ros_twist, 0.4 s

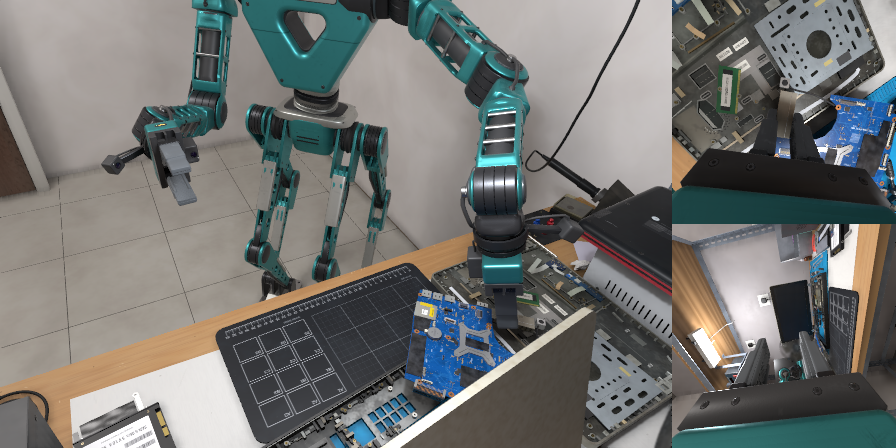R 601 6 925, 68 73 1, 0 1 -100, 43. L 570 514 798, 5 31 -95, 100 4 7, 22. Camera 1094 399 1319, -75 -23 -62, -31 95 4

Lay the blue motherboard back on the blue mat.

right_twist: {linear: {x: 0.000, y: 0.000, z: 0.000}, angular: {x: 0.00, y: 0.00, z: 0.00}}
right_gripper: {position: 0.043}
left_twist: {linear: {x: -0.001, y: -0.001, z: -0.010}, angular: {x: 0.00, y: 0.00, z: 0.00}}
left_gripper: {position: 0.001}
